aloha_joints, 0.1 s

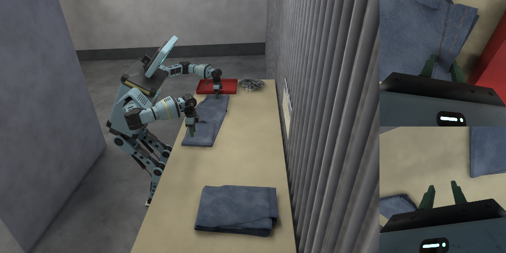R joints -25 116 66 99 106 -95 34, 493 -396 209, 1 0 -100, 1 100 0, 40. L joints 101 64 -75 88 86 -85 21, 529 430 16, 0 -9 -100, 3 100 -9, 36. Torso joints 364. Base. Camera 844 -1711 1127, -23 81 -54, 97 20 -10
[1.756, 1.122, -1.314, 1.531, 1.509, -1.480, 0.360, 0.33, -0.437, 2.032, 1.147, 1.731, 1.844, -1.651, 0.586, 0.37, 0.364, 0.000, 0.000, 0.000]

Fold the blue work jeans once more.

[1.747, 1.122, -1.313, 1.535, 1.513, -1.469, 0.362, 0.27, -0.437, 2.034, 1.147, 1.729, 1.845, -1.651, 0.586, 0.37, 0.363, 0.000, 0.000, 0.000]
